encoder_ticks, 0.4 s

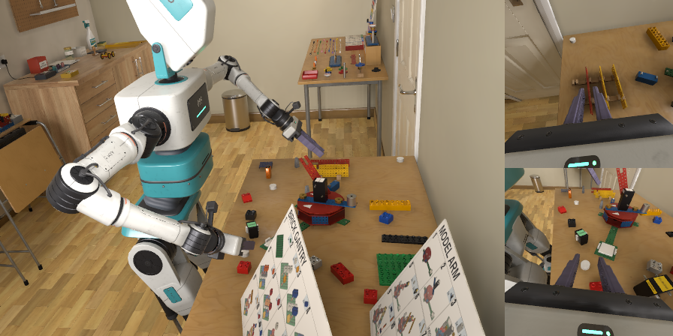R joints 52 98 -97 122 -30 33 -106, 290 -243 854, 22 78 -58, 95 -30 -4, 45. L joints 88 83 -117 127 -157 43 77, 484 355 870, 70 -2 -71, 0 -100 2, 21. Torso joints 365. Base. Camera 588 -1322 1607, -20 88 -42, 98 17 -10
2645,3161,945,3440,1705,2423,840,45,3046,2996,714,3489,267,2539,2923,21,365,0,0,2048

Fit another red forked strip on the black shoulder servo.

2644,3149,923,3425,1730,2426,764,45,3047,2996,714,3489,267,2540,2923,21,365,0,0,2048
